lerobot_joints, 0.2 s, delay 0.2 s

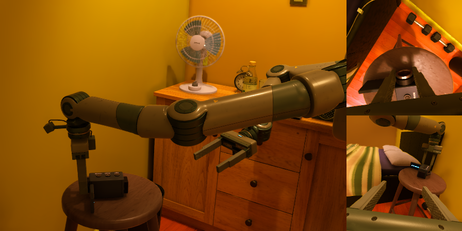R joints 77 -6 -117 105 -24 -33 -75, 396 375 727, 11 96 -26, 99 -12 0, 100. L joints 62 59 -50 45 -109 93 -139, 598 721 668, -3 -5 -100, 86 -51 0, 45. Torso joints 519. Camera -345 1292 1256, 67 -67 -31, -69 -72 5
{"right_j1.pos": 77.3, "right_j2.pos": -6.2, "right_j3.pos": -117.1, "right_j4.pos": 104.6, "right_j5.pos": -24.0, "right_j6.pos": -33.1, "right_j7.pos": -75.5, "right_grip.pos": 78, "left_j1.pos": 61.8, "left_j2.pos": 59.1, "left_j3.pos": -50.2, "left_j4.pos": 45.4, "left_j5.pos": -108.5, "left_j6.pos": 92.7, "left_j7.pos": -139.4, "left_grip.pos": 35, "t1.pos": 519.4}

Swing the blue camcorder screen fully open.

{"right_j1.pos": 77.3, "right_j2.pos": -6.2, "right_j3.pos": -117.1, "right_j4.pos": 104.6, "right_j5.pos": -24.0, "right_j6.pos": -33.1, "right_j7.pos": -75.5, "right_grip.pos": 78, "left_j1.pos": 61.9, "left_j2.pos": 59.2, "left_j3.pos": -50.2, "left_j4.pos": 45.6, "left_j5.pos": -108.5, "left_j6.pos": 93.0, "left_j7.pos": -139.3, "left_grip.pos": 62, "t1.pos": 519.4}
